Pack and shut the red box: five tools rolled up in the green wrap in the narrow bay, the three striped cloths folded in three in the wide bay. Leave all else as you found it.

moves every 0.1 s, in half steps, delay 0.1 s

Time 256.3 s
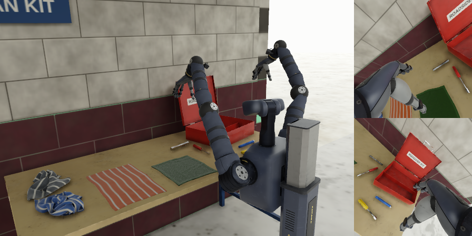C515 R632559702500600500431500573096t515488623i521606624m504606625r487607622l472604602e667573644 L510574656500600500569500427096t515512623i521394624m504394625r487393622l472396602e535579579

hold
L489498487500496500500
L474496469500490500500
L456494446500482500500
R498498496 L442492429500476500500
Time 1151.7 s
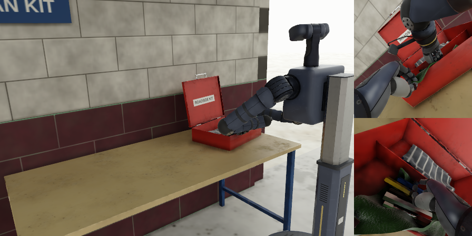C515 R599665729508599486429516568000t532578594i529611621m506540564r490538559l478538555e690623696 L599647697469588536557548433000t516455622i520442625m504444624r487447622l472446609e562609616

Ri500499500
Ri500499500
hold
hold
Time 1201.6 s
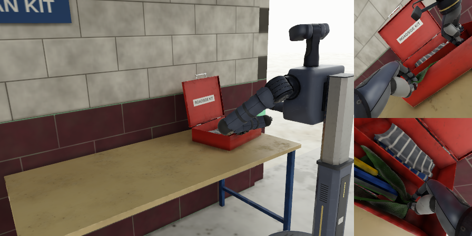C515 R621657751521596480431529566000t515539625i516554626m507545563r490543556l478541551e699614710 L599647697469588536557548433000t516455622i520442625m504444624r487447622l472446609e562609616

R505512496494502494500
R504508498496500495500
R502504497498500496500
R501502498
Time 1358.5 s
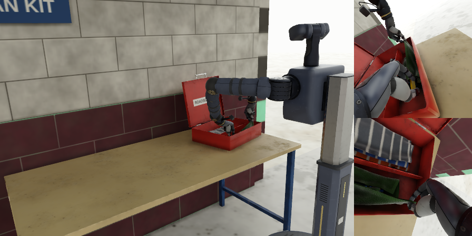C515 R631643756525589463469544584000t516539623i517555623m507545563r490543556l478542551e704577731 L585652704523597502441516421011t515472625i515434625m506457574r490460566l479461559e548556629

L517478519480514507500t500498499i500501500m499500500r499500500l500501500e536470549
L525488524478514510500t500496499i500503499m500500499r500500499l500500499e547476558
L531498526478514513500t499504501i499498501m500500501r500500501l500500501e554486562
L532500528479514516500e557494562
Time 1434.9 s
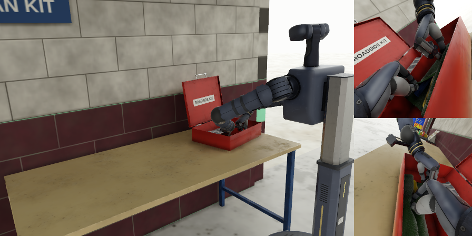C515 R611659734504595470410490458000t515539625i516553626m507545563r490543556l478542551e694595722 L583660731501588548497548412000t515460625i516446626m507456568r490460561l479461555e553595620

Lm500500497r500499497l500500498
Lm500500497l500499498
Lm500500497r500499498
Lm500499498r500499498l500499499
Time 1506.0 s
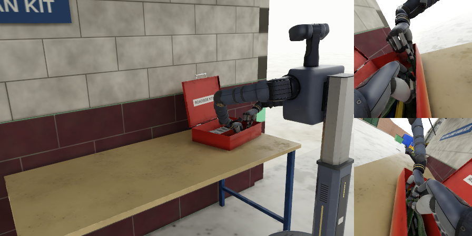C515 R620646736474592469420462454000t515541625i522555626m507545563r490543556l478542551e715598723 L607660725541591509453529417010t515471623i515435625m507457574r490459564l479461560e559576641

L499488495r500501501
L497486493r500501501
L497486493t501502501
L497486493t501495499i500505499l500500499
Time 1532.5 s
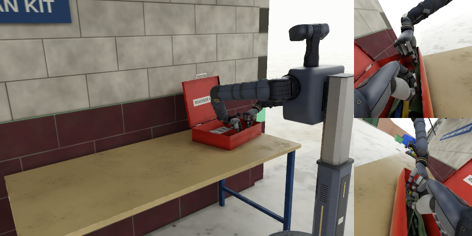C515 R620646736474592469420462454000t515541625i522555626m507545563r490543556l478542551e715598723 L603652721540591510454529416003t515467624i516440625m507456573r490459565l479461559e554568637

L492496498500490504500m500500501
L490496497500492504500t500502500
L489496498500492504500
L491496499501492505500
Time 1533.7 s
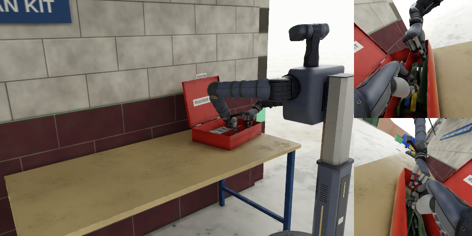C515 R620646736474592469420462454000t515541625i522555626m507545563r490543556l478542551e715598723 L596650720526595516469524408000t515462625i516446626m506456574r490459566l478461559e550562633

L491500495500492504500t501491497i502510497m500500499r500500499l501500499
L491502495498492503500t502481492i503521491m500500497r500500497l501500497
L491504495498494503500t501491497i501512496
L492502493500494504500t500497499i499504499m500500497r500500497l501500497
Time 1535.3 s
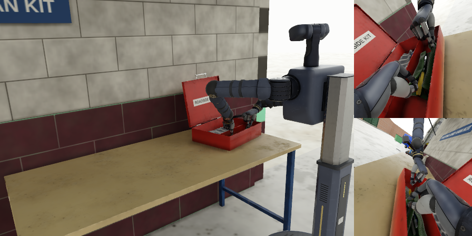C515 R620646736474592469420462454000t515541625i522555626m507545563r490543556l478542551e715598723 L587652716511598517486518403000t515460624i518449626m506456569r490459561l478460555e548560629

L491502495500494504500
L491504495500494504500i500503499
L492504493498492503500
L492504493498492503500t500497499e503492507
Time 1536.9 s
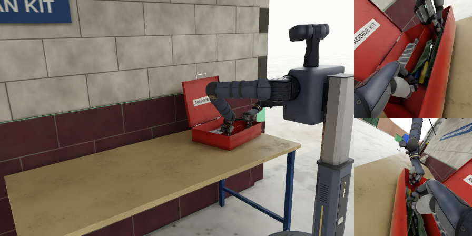C515 R620646736474592469420462454000t515541625i522555626m507545563r490543556l478542551e715597723 L581658712500599515501515401000t514460624i517449626m506456568r490459561l478460555e547563628

L498512499
L500510500
L500510500
L500510500
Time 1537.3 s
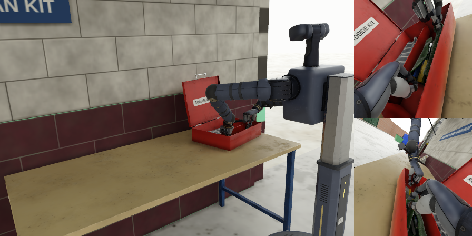C515 R620646736474592469420462454000t515541625i522555626m507545563r490543556l478542551e715597723 L580660712500599515501515401000t514460624i517449626m506456568r490459561l478460555e547565628

L499510497
L499512497
L499512497
L500510500
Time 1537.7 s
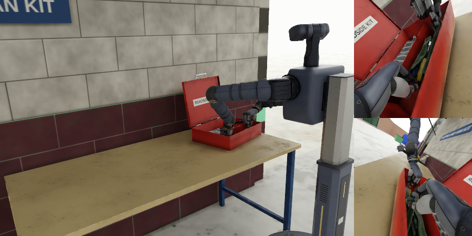C515 R620646736474592469420462454000t515541625i522555626m507545563r490543556l478542551e715597723 L580663712500599515501515401000t514460624i517449626m506456568r490459561l478460555e547568628

L500510500
L500512500
L502510501
L504504505
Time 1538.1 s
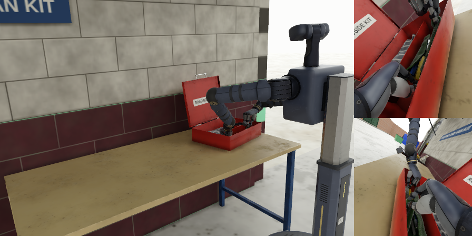C515 R620646736474592469420462454000t515541625i522555626m507545563r490543556l478542551e715597723 L580665712500599515501515401000t514460624i517449626m506456568r490459561l478460555e548570628

L508500507
L508498507
L508498507
L507498509
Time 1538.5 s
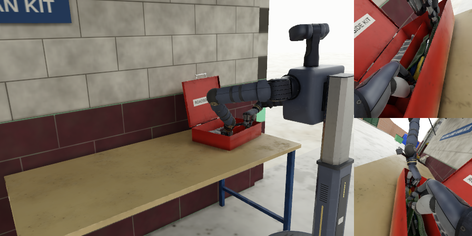C515 R620646736474592469420462454000t515541625i522555626m507545563r490543556l478542551e715597723 L581666713500599515501515401000t514460624i517449626m506456568r490459561l478460555e549571629

L508500510
L507500509
L508500507
L508500507
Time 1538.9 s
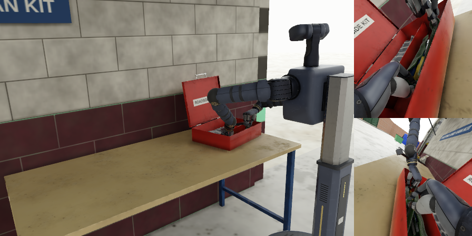C515 R620646736474592469420462454000t515541625i522555626m507545563r490543556l478542551e715597723 L583666715500599515501515401000t514460624i517449626m506456568r490459561l478460555e550571631

L508500507
hold
hold
hold
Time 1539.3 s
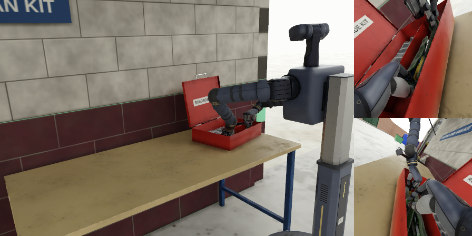C515 R620646736474592469420462454000t515541625i522555626m507545563r490543556l478542551e715597723 L584666717500599515501515401000t514460624i517449626m506456568r490459561l478460555e551571632

L500498500t500498499i500502499m500500501
L500494500502500501500t500504499i500496500m500500503r500500502l501500502
L498490499503500499500t500511500i499487501m500500505r500501504l501501503
L498488499503500499500t500513500i498484500m500500505r500501505l501502503
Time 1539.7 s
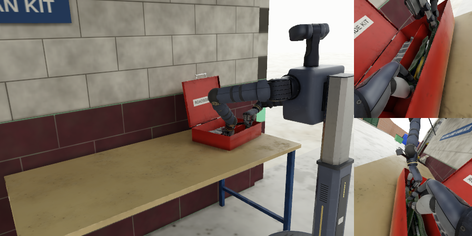C515 R620646736474592469420462454000t515541625i522555626m507545563r490543556l478542551e715597723 L584665717499599515501515401000t514461623i517448625m506456569r490459561l479460555e551571632

L498486499504502500500r500501503l500501502
L498488499
L498488499503500499500t500501500l500499501
L500488500503500499500
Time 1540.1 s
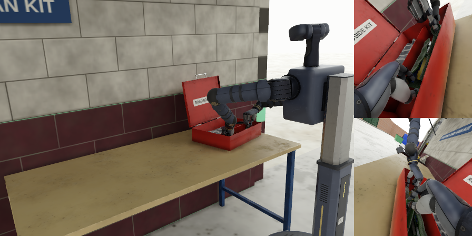C515 R620646736474592469420462454000t515541625i522555626m507545563r490543556l478542551e715597723 L583663717500598518500518402014t514473623i516433625m507456574r490460566l479462559e549571630

L499490502504502500500t500499501
L498490503507504500500
L499494506510506499500
L499496506510508499500
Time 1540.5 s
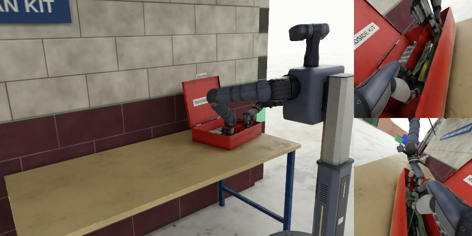C515 R620646736474592469420462454000t515541625i522555626m507545563r490543556l478542551e715597723 L583660717500598521499521402014t514473624i516432625m507456574r490460566l479461559e548571628

L498496508510508499500
L499496509512508500500
L499496509512508500500
L499498509512508500500
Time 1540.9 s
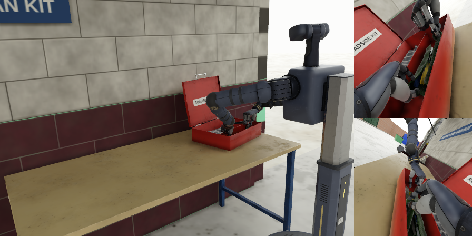C515 R620646736474592469420462454000t515541625i522555626m507545563r490543556l478542551e715597723 L583659719502596529493529405013t514473624i516432625m507456574r490460566l479461559e547576624

L499498509511508497500
L499498509511508497500
L497498510512508500500t500499500
L499498509512508500500
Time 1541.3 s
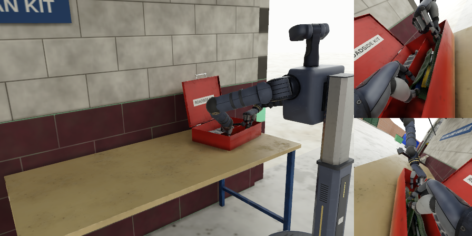C515 R620646736474592469420462454000t515541625i522555626m507545563r490543556l478542551e715597723 L583659722505593536488537408013t514473624i516432625m507456574r490460566l479461559e547582620

L498500508510508499500
L498504508507504500500
L498506508
L500506507
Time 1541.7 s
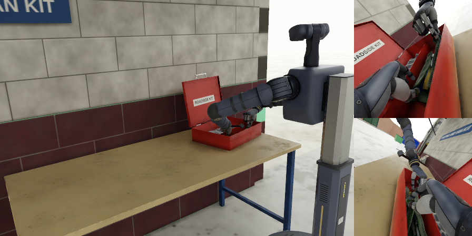C515 R620646736474592469420462454000t515541625i522555626m507545563r490543556l478542551e715597723 L582659724507590542483543411012t514472624i516432625m507456574r490460566l479461559e548589616

L499506509
L499506509
L502504508
L500500507
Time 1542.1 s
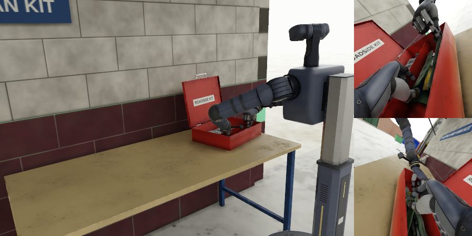C515 R620646736474592469420462454000t515541625i522555626m507545563r490543556l478542551e715597723 L582660726508590543483543412012t514472624i516432625m507456574r490460566l479461559e550591618

L499498509
L501498510
L504500509i499501500
L502500508t501500500i499500500
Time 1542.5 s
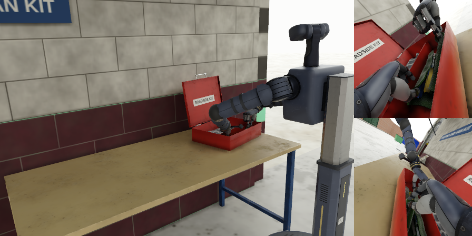C515 R620646736474592469420462454000t515541625i522555626m507545563r490543556l478542551e715597723 L582660728507590543483543411012t514472624i516432625m507456574r490460566l479461559e550591619

L501500510t501494499i500504499
L501500510t502488497i502510497m500500497r500500498l500500498
L502498508t501485496i502515496r500500497l501500497
L502498508i502510497m500500497r500500497
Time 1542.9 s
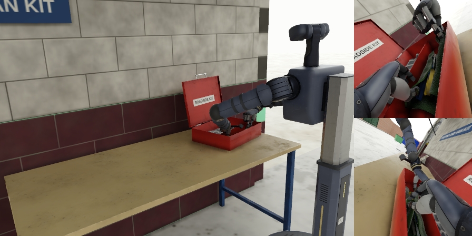C515 R620646736474592469420462454000t515541625i522555626m507545563r490543556l478542551e715597723 L583661730507590543483543411004t516466623i516437624m507456573r490460565l479461559e551591621

Lt499510503i499493503m500500502r500500502l500500502
Lt499513503i498491503r500500502l500500502
Li498492503
Lt499504500i499498500m500500501r500499501l500500501
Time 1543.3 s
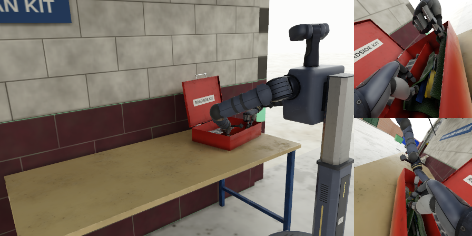C515 R620646736474592469420462454000t515541625i522555626m507545563r490543556l478542551e715597723 L583660731507590543483543411006t515468624i516437625m507456573r490460565l479461559e552591622

hold
hold
Lt500499500
hold
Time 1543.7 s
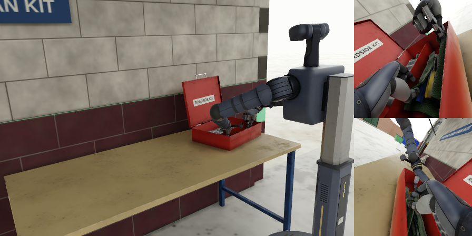C515 R620646736474592469420462454000t515541625i522555626m507545563r490543556l478542551e715597723 L583660731507590543483543411010t515471624i515435625m507456574r491460566l479461559e552591622

Lt500496500i500504500
Lt500496500
Lt500496500i500504500
Lt500496500i500504500
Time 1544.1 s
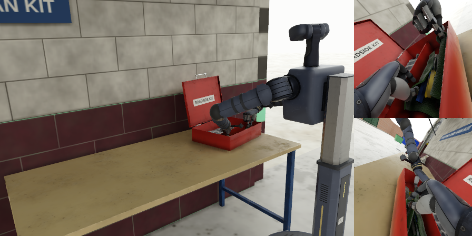C515 R620646736474592469420462454000t515541625i522555626m507545563r490543556l478542551e715597723 L583660731507590543483543411005t515467624i515439625m507456574r491459566l479461559e552591622

Li500504500
Lt500496500i500505500
Lt500496500i500505500
Lt500496500i501505500
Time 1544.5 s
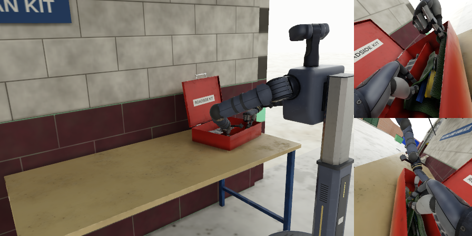C515 R620646736474592469420462454000t515541625i522555626m507545563r490543556l478542551e715597723 L583660731507590543483543411000t515463624i516444626m507456574r491459566l479461559e552591622

Lt500496500i501505499
Lt500495500i501506499
Lt500494500i501506499
Lt500492499i501507498
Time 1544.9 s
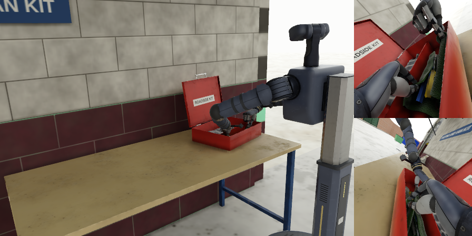C515 R620646736474592469420462454000t515541625i522555626m507545563r490543556l478542551e715597723 L583660731507590543483543411000t515462625i516446626m507456574r491459566l479461559e552591622

Lt500493498
Lt501487495i502514495m500500498r500500498l500500498
Lt502481492i504520492m500500497r500500497
Lt502479492i504522492m500500497l501500497
Lm500500497r499500497
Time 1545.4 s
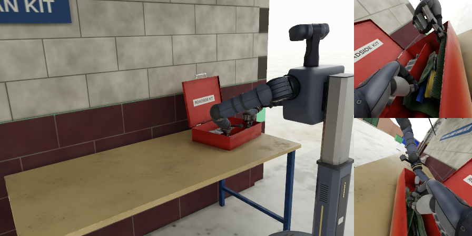C515 R620646736474592469420462454000t515541625i522555626m507545563r490543556l478542551e715597723 L583660731507590543483543411000t515461625i516446626m507456572r491459564l479461558e552591622

Lm500500497r499500497l501499497
Lm500500497r500500497
Lm500500497r500500497l500500498
Lm500500497r500499497l500500498
Lm500500497l500500498
Lm500500497r500499498l500499498
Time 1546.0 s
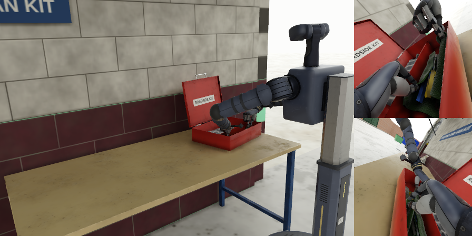C515 R620646736474592469420462454000t515541625i522555626m507545563r490543556l478542551e715597723 L583660731507590543483543411000t515462625i516448626m507456566r490459558l479460553e552591622

Lm500499498r500499498
Ll500499499
L501498498m500499499r500499499l500499499
L504496498r499499499
L505494496
L505492496
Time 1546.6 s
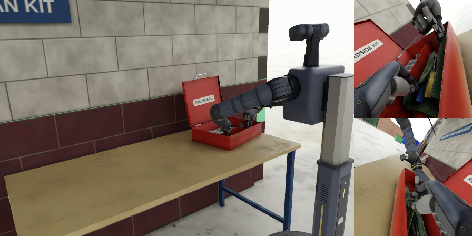C515 R620646736474592469420462454000t515541625i522555626m507545563r490543556l478542551e715597723 L583660731507590543483543411000t515461625i516448626m507455563r490458556l478458551e552591622

L506490494
L506490494
L506492494
L506492494
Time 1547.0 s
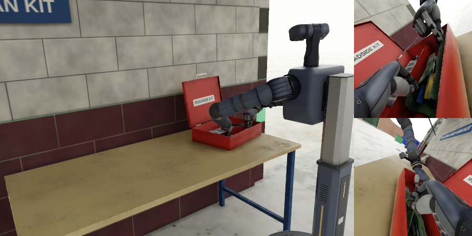C515 R620646736474592469420462454000t515541625i522555626m507545563r490543556l478542551e715597723 L584658730507590543483543412000t515461625i516448626m507455563r489457556l478458551e551589622

L506490494
L505490496
L506490494e495486501
L506492494498502499500e495486501
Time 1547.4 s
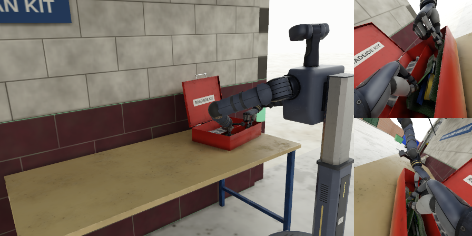C515 R620646736474592469420462454000t515541625i522555626m507545563r490543556l478542551e715597723 L585656729507590543483543412000t515461625i516448626m507455563r489457556l478458551e550587621

L506492494e496490500
L506492494e496488500
L507492492500502500500
L507492492
